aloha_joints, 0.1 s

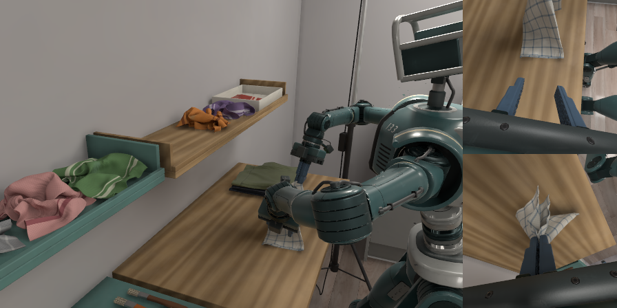R joints 77 55 -80 127 80 -71 9, 391 -121 982, 17 34 -92, -89 45 0, 2. L joints 100 69 -121 127 -80 35 -48, 371 158 945, 14 -61 -78, -98 0 -18, 49. Torso joints 424. Base. Camera 116 1093 1509, 38 -86 -33, -91 -40 1
[1.747, 1.211, -2.113, 2.210, -1.395, 0.614, -0.846, 0.44, 1.343, 0.953, -1.404, 2.217, 1.395, -1.243, 0.154, 0.02, 0.424, 0.000, 0.000, 0.000]

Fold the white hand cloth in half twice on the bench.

[1.724, 1.229, -2.066, 2.173, -1.229, 0.636, -0.981, 0.47, 1.382, 0.940, -1.347, 2.176, 1.515, -1.288, 0.265, 0.00, 0.424, 0.000, 0.000, 0.000]
